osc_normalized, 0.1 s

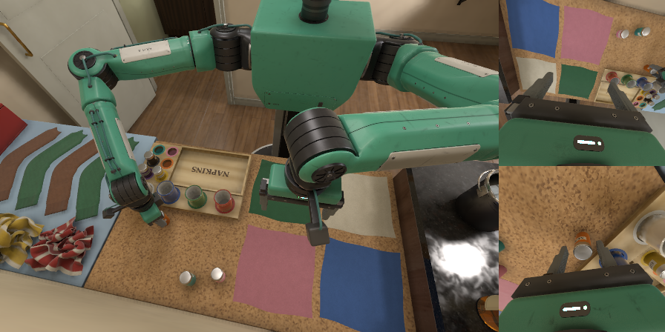R 555 -416 64, 0 1 -100, -67 -74 0, 56. L 578 3 375, 0 0 -100, 0 -100 0, 110. Base. Camera 762 -43 817, -51 -12 -85, -18 98 -3

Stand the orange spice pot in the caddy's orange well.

[-0.001, -0.005, -0.047, 0.000, 0.000, 0.000, -0.02, 0.000, 0.000, 0.000, 0.000, 0.000, 0.000, -1.00, 0.000, 0.000, 0.000]
